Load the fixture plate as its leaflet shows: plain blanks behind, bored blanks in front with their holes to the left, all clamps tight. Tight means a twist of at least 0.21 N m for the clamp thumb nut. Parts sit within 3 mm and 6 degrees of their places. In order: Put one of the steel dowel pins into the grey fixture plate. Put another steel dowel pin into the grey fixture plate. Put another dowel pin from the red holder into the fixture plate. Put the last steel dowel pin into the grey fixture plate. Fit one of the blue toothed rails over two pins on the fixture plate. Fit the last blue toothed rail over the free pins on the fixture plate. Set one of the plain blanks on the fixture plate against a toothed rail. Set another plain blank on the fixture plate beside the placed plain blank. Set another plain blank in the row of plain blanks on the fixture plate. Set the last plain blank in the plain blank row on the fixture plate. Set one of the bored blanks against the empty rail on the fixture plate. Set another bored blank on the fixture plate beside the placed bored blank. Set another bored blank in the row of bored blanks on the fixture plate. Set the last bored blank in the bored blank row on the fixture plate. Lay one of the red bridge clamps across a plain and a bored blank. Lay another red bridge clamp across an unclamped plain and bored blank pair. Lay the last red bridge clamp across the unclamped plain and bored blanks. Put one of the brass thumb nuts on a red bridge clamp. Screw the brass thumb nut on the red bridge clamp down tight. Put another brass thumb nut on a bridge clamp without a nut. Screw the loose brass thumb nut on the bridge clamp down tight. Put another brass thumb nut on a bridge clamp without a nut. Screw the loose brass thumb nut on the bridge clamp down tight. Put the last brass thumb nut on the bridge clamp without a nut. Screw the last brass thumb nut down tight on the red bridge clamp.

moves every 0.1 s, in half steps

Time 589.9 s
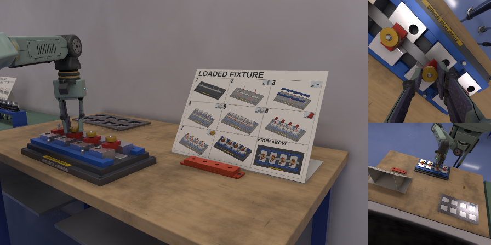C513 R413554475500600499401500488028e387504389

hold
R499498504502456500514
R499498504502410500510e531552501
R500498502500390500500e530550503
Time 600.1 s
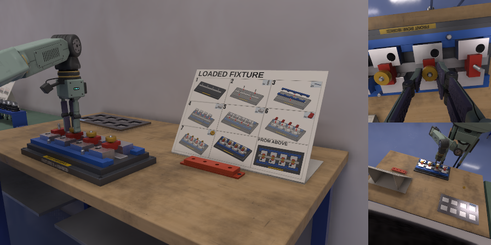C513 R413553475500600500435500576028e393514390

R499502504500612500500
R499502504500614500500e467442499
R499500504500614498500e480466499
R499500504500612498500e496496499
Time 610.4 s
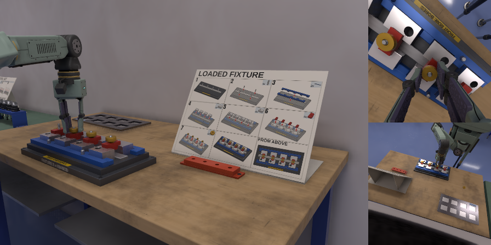C513 R413554475500600499400500501028e387503389

hold
R500500502502504500500
hold
hold
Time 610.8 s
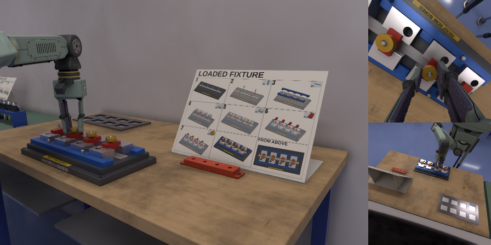C513 R413554475500600500400500502028e387503389

R500500502500504500500
hold
hold
R500500500500502500514
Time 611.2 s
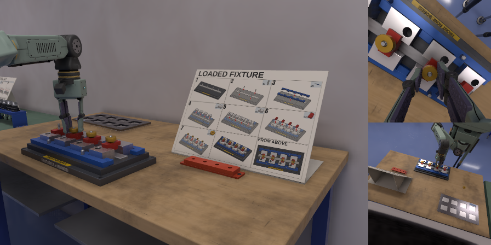C513 R413554475500600500400500504028e387503389

R500500500500502500507
hold
hold
hold
hold
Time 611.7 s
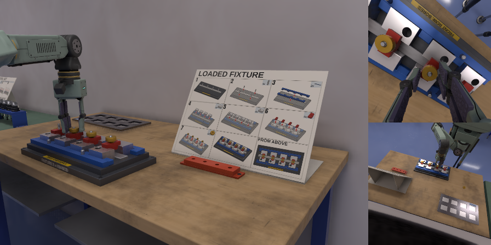C513 R413554475500600500400500505035e386503389

R500500500500460500500
R500500500500418500500
R500500500500400500500e531556499
R500500502500406500500
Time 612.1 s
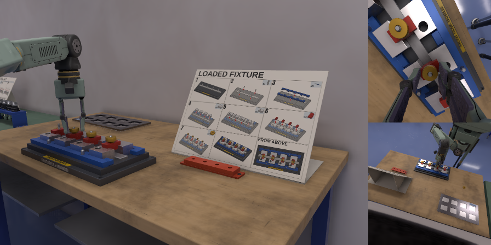C513 R413554475500600500409500459035e390510389

R500500502500442500500
R500500500500478500500
hold
hold
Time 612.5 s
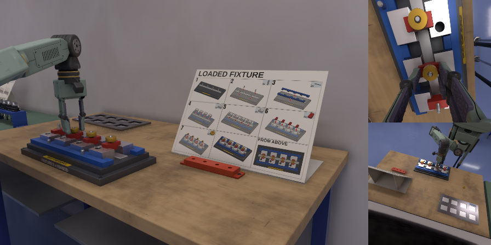C513 R413553475500600500423500436035e393514389

R500500500500500500465
hold
hold
hold
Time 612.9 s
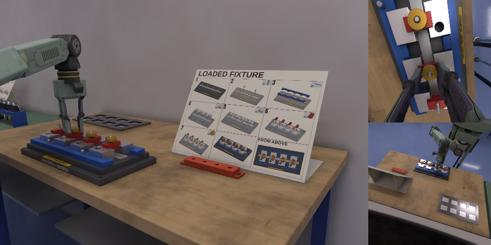C513 R413554475500600500423500436029e392514389

hold
hold
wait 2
R500500502500506500500
R500500502500512500500
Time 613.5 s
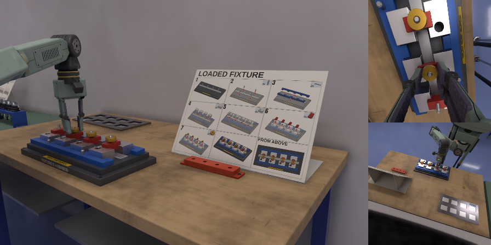C513 R413554475500600500422500437028e392513389

hold
R500500502
hold
hold
R500500502500508500500
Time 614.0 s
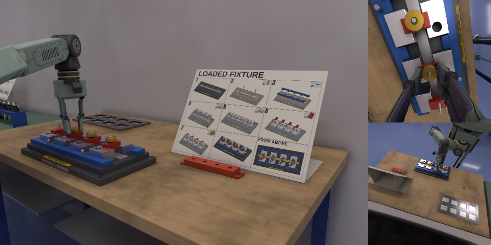C513 R413554475500600500420500440028e392513389

R500500502500512500500
R500500502502510500500
hold
hold
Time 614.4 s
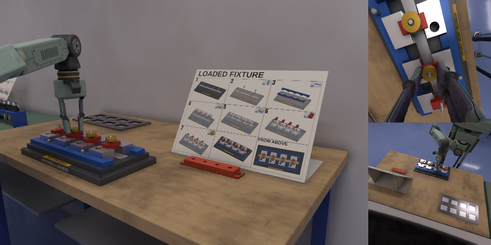C513 R413554475500600500417500445028e391512389

R499500504500508500500
R499500504500512500500
hold
hold
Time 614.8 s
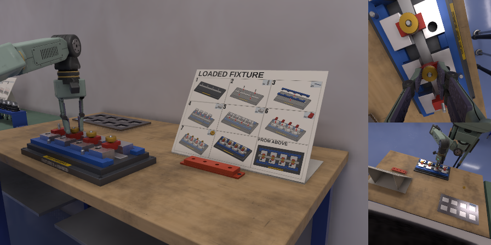C513 R413554475500600499414500448028e391511389

R499500504502508500500
R499500504502514500500
hold
hold
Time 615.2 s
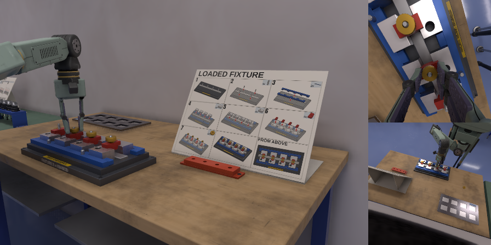C513 R413554475500600500411500454028e391510389

R500500502500508500500
R500500502500512500500
hold
hold
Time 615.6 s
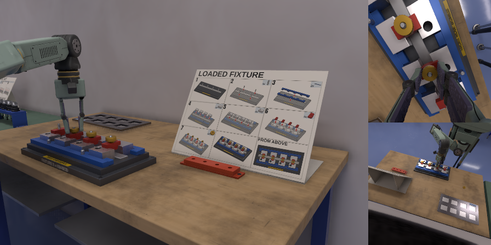C513 R413554475500600499409500458028e390509389

R500500502502508500500
R500500502500514500500
hold
hold
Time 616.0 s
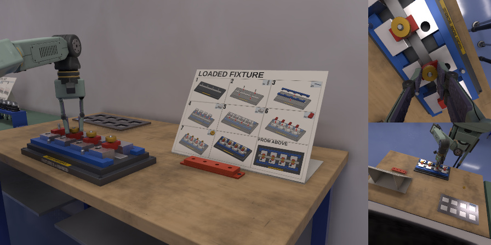C513 R413554475500600499407500463028e390508389

R500500502502502500500
hold
hold
R500500502500508500500
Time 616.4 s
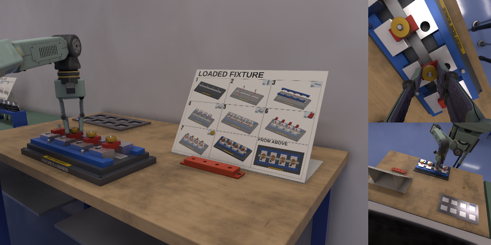C513 R413554475500600500407500463028e390509389

R500500502500512500500e500500500
R500500502502510500500
hold
hold
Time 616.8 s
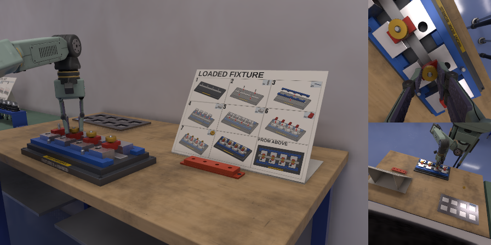C513 R413554475500600500405500468028e390509389

R500500502500508500500
R500500502500512500500
hold
hold
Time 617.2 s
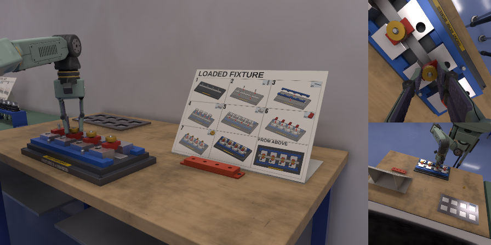C513 R413554475500600500404500473028e389508389

R500500502500508500500
R500500502500514500500
hold
hold
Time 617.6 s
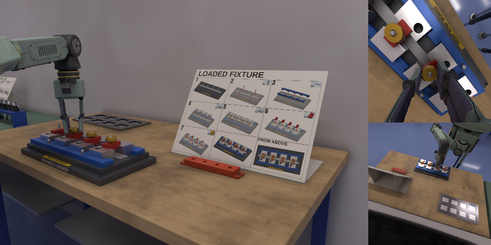C513 R413554475500600499402500478028e389507389

R500500502502508500500
R500500502502512500500
R499500504500510500500
hold
